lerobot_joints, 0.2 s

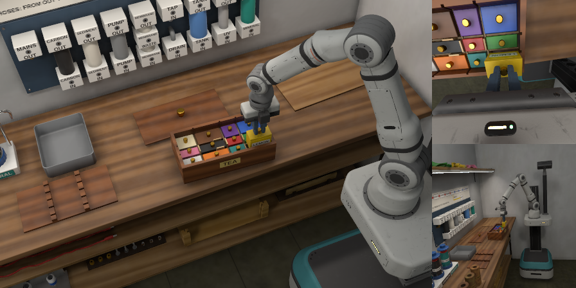R joints 52 20 119 0 42 42, 336 -348 139, 0 1 -100, -100 6 0, 14. Torso joints 442. Base. Camera 822 657 1463, -20 -59 -78, -93 36 -3
{"j1.pos": 51.7, "j2.pos": 20.0, "j3.pos": 118.6, "j4.pos": 0.3, "j5.pos": 41.6, "j6.pos": 41.6, "grip.pos": 12, "t1.pos": 442.1, "forward.pos": 0.0, "left.pos": 0.0, "turn_left.pos": 0.0}

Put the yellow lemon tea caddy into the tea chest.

{"j1.pos": 51.7, "j2.pos": 21.2, "j3.pos": 119.1, "j4.pos": 0.3, "j5.pos": 39.9, "j6.pos": 41.6, "grip.pos": 6, "t1.pos": 442.1, "forward.pos": 0.0, "left.pos": 0.0, "turn_left.pos": 0.0}
